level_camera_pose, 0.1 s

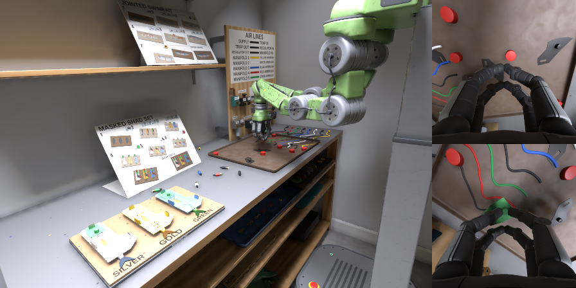R 248 354 1410, 0 100 -1, 4 -1 -100, 6, tips 18 -8 146, 18 14 146, -18 6 145, -18 -5 146. L 220 349 1206, 1 100 0, -81 0 -58, 0, tips 18 5 147, 18 -7 146, -18 -6 147, -18 6 147. Base. Camera 439, -2 29 96, 100 6 0
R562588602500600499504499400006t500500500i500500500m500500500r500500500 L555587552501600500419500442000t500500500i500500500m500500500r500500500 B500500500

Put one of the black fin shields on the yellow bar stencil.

R563588603500600499504499400000t500511494i500483492m500486493r500515493 L554588553t500499499i500503499m500504498r500495498
